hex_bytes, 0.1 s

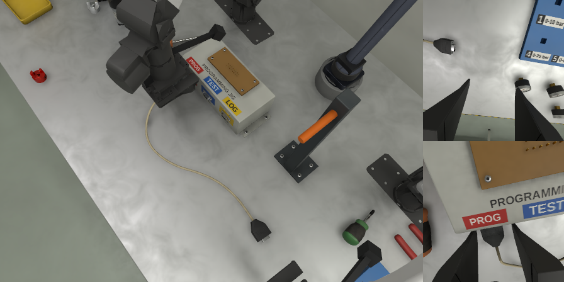R -46 642 401, 6 100 4, 62 -1 -79, 57. L 165 573 -45, 0 100 0, 57 1 -82, 75. Camera 1487, 2 93 36, 100 -3 0

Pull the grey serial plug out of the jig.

7FF7EF80181B7FC7FFB49800800800800800800000
